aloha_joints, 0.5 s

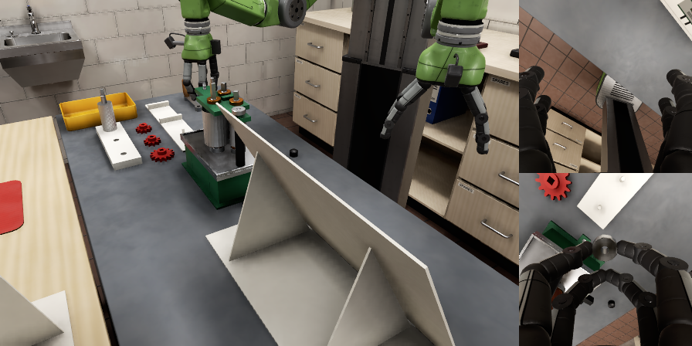R joints 5 -23 72 62 121 147 -88, 462 -232 1001, 0 1 -100, -92 -40 0, 22, tips 18 -19 146, 18 18 146, -18 5 146, -18 -5 146. L joints 20 -19 80 56 107 162 -164, 456 336 1060, 0 0 -100, 32 -95 0, 126, tips 18 74 147, 18 -74 147, -18 -74 147, -18 74 147. Torso joints 823. Base. Camera 1089 503 1345, -64 -56 -52, -65 76 -1
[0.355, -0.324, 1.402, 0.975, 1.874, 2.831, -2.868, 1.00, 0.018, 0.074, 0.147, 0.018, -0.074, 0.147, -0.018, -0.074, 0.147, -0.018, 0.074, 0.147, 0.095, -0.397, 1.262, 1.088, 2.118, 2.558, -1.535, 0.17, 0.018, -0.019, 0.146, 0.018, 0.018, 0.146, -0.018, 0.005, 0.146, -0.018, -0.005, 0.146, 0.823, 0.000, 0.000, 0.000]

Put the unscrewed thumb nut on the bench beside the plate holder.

[0.354, -0.323, 1.402, 0.974, 1.874, 2.832, -2.868, 1.00, 0.018, 0.074, 0.147, 0.018, -0.074, 0.147, -0.018, -0.074, 0.147, -0.018, 0.074, 0.147, 0.084, -0.358, 0.902, 1.359, 2.201, 2.441, -0.711, 0.05, 0.018, -0.008, 0.142, 0.018, 0.002, 0.140, -0.018, -0.014, 0.137, -0.018, 0.013, 0.137, 0.823, 0.000, 0.000, 0.000]
